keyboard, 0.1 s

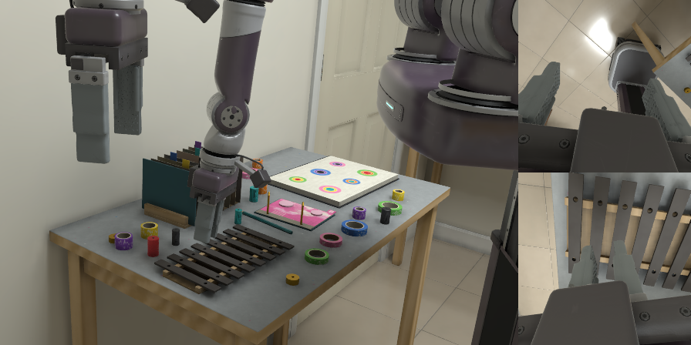R -69 434 928, -13 99 -4, 33 8 94, 22. L -138 154 546, 0 100 0, 8 0 100, 94. Base. Camera 515, 2 32 95, 100 -6 0

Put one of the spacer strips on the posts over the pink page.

R> a6 f8 s10 e4 l2
